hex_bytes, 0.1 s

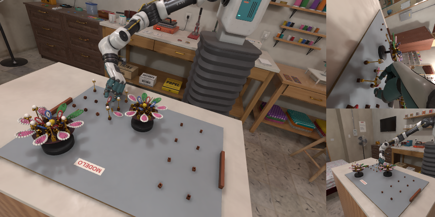R -158 424 592, -29 83 -48, 82 -4 -57, 15, tips 15 26 124, 15 68 126, 6 44 74, -10 40 66, -21 39 59. Base. Camera 475, 10 60 79, 99 -16 0

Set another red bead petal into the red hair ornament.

80A7FE80D800800800DA3800800800800800800800800800800800800800800800800800800
